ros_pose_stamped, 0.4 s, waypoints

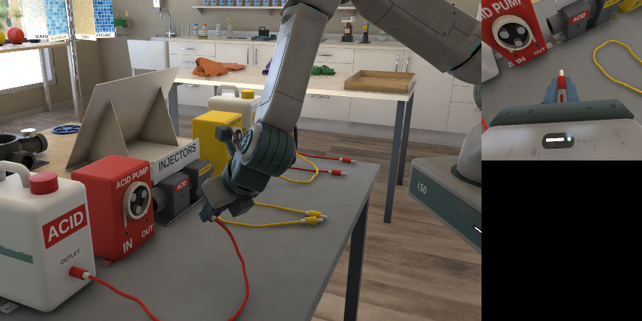R 606 -55 92, 36 -58 -73, -84 -54 1, 16. Base. Camera 662 727 472, -14 -93 -33, -99 14 0
pose: {position: {x: 0.6056, y: -0.0552, z: 0.0921}, orientation: {x: 0.817, y: -0.446, z: 0.320, w: 0.178}}
gripper: {position: 0.0156}
base: {forward: 0.0000, left: 0.0000, turn_left: 0.000}

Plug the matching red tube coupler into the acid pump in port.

pose: {position: {x: 0.6892, y: -0.0282, z: 0.0681}, orientation: {x: 0.888, y: -0.280, z: 0.347, w: 0.108}}
gripper: {position: 0.0000}
